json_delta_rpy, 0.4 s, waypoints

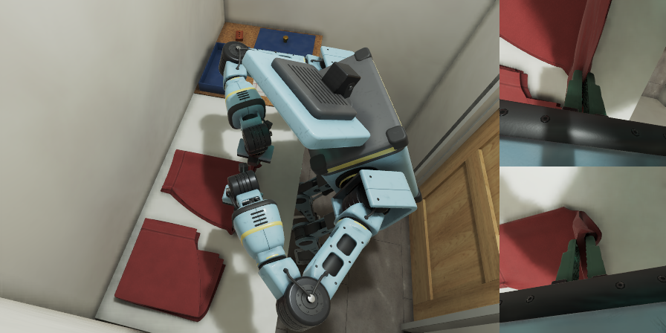R 351 -7 147, -1 -25 -97, -95 31 -7, 11. L 408 168 146, 2 -16 -99, -95 31 -7, 5. Base. Camera 422 576 1059, -5 -52 -85, -100 9 0

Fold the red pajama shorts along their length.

{"right": {"position": {"x": -6.3, "y": 17.4, "z": -0.6}, "rotation": {"roll": 0.0, "pitch": 0.1, "yaw": 1.9}, "grip": 0.06}, "left": {"position": {"x": -12.4, "y": 19.9, "z": -0.3}, "rotation": {"roll": 0.1, "pitch": 0.2, "yaw": 1.9}, "grip": 0.00}, "base": {"forward": 7.0, "left": -7.8, "turn_left": -1.8}}
